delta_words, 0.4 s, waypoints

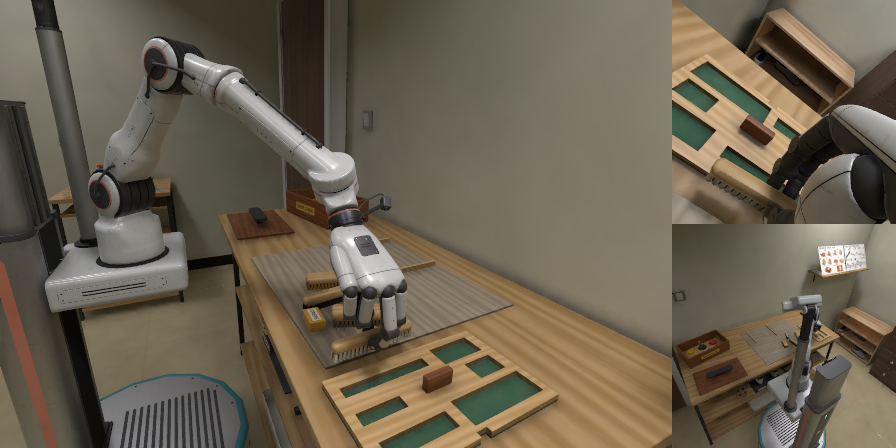R 73 365 531, -2 100 2, 45 2 -89, 15, tips 21 48 176, 34 83 178, 9 84 177, -14 60 80, -31 60 72. Base. Camera 440, 0 29 96, 100 -1 0

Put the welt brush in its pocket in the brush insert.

R right 19 down 22 near 43 tipnear 1 cw 2 tipright 1 close 14t503518495i498490497m499492497r500502499l501500500 B500500500
